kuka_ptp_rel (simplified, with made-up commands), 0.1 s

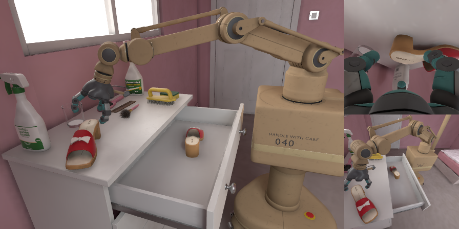R joints 57 70 99 -3 66 -70, 495 -726 255, 18 -36 -91, 96 26 9, 96, tips 0 -59 119, 50 29 120, -51 30 119. Torso joints 43. Camera 1072 -171 534, -85 -36 -38, -37 93 -5

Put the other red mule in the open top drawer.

PTP_REL {A1 -0.01, A2 1.68, A3 0.40, A4 -0.08, A5 -0.22, A6 -0.15}
GRIP(96.8)
